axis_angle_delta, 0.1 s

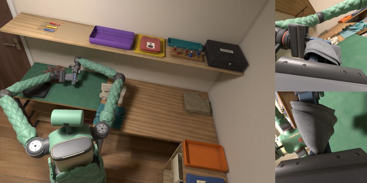R 756 -139 149, -67 36 -64, 57 -31 -76, 10. L 786 -115 163, -48 -87 9, -64 28 -71, 15. Base. Camera -683 -39 1547, 58 -36 -73, -38 -91 15

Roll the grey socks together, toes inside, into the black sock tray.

right position: 0.1 0.1 0.0; rotation: 0.63 0.32 0.71 0.2; gripper: 0.7
left position: -0.1 -0.3 -0.1; rotation: 0.33 -0.85 0.42 0.2; gripper: 1.6
base: 0.0 0.0 0.0
